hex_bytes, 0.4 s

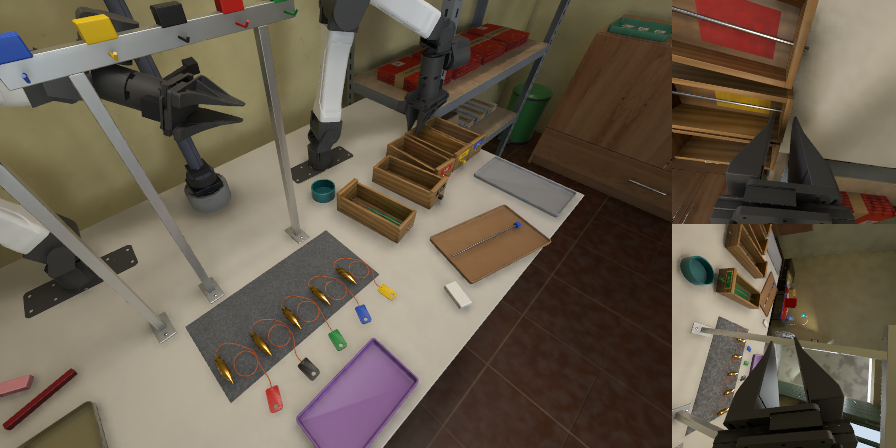R -179 256 506, 94 31 -9, 32 -94 12, 26. L 216 471 803, 6 100 5, -67 0 74, 24. Camera 1301, -1 74 67, 100 2 0

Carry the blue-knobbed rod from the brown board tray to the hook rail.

800800800800800800A7382E6FB5BC7B17BDAAFAF2
